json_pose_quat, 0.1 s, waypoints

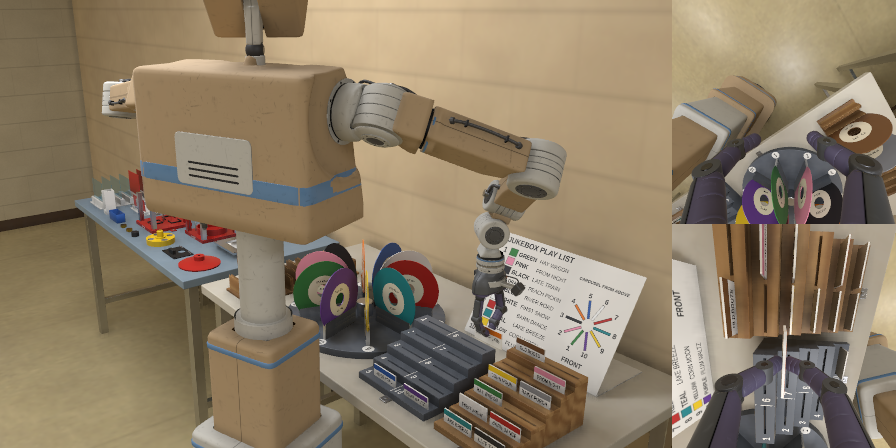R 301 -396 184, 3 -2 -100, -94 35 -4, 0, tips 0 -8 145, 0 7 146. L 266 416 310, -5 -3 -100, 82 58 -6, 52, tips 0 34 146, 0 -34 146. Base. Camera -1020 -877 880, 79 53 -31, 55 -83 -1
{"right": {"position": [0.301, -0.396, 0.184], "rotation": [0.008, -0.572, 0.820, -0.017], "gripper": 0.000, "thumb": [0.000, -0.008, 0.145], "index": [0.000, 0.007, 0.146]}, "left": {"position": [0.266, 0.416, 0.310], "rotation": [0.014, -0.460, -0.888, 0.025], "gripper": 0.052, "thumb": [0.000, 0.034, 0.146], "index": [0.000, -0.034, 0.146]}, "base": [0.000, 0.000, 0.000]}

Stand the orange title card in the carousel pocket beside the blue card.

{"right": {"position": [0.287, -0.323, 0.166], "rotation": [0.014, -0.573, 0.819, -0.020], "thumb": [0.000, -0.001, 0.142], "index": [0.000, -0.005, 0.140]}, "left": {"rotation": [0.012, -0.459, -0.888, 0.026], "thumb": [0.000, 0.034, 0.145]}, "base": [0.000, 0.000, 0.001]}
